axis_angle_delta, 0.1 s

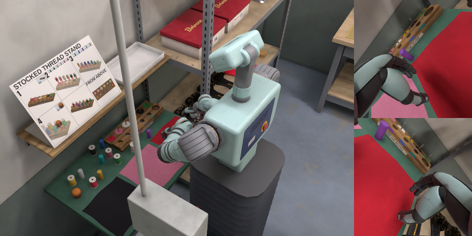R 418 -255 69, 0 0 -100, 100 5 0, 48, tips 13 9 104, 18 69 105, 3 70 105. L 409 -73 69, 1 0 -100, -100 -5 -1, 47, tips 12 -9 105, 18 -69 105, 4 -69 105. Base. Camera -454 912 1544, 45 -55 -71, -79 -62 -2

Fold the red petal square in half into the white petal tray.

right position: 0.0 0.0 -2.5; gripper: 4.7; thumb: 0.0 0.0 0.0; index: 0.0 0.0 0.0; middle: 0.0 -0.1 0.0
left position: 0.0 0.0 -2.5; rotation: -0.81 0.57 -0.10 0.1; thumb: 0.0 0.0 0.0; index: 0.0 0.1 0.0; middle: 0.0 0.0 0.0
base: 0.0 0.0 0.0
